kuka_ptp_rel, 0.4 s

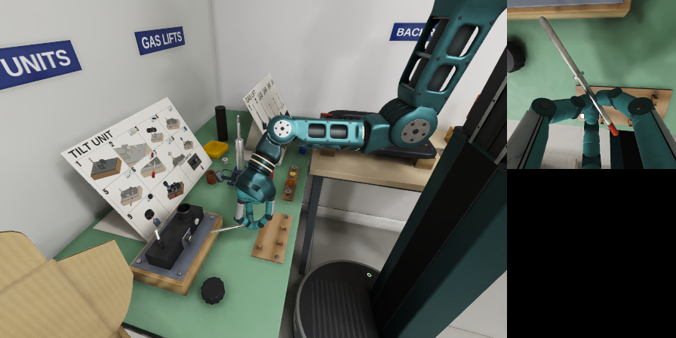R joints -6 0 92 38 -62 125, 430 115 78, 6 12 -99, -60 -79 -13, 1, tips 0 -6 149, 12 7 153, -5 3 151. Torso joints 811. Base. Camera 355 516 529, 14 -81 -57, -99 -16 -1

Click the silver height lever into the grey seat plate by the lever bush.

PTP_REL {A1 -1.87, A2 0.40, A3 -3.42, A4 -3.47, A5 15.57, A6 23.69}
GRIP(35.7)
